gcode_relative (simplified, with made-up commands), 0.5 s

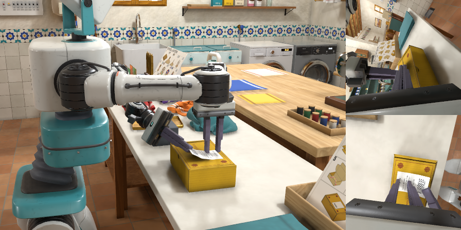R 477 -51 102, 0 0 -100, -100 4 0, 27. L 396 -34 106, 52 -79 -33, -50 3 -87, 0. Base. Camera 1 -1149 578, 28 91 -29, 96 -29 1

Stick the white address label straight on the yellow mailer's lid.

T1 G91 G1 X0.0 Y0.5 Z-13.1
T2 G91 G1 X-0.1 Y-0.4 Z-1.1 A0.0 B0.0 C0.0 S12.2
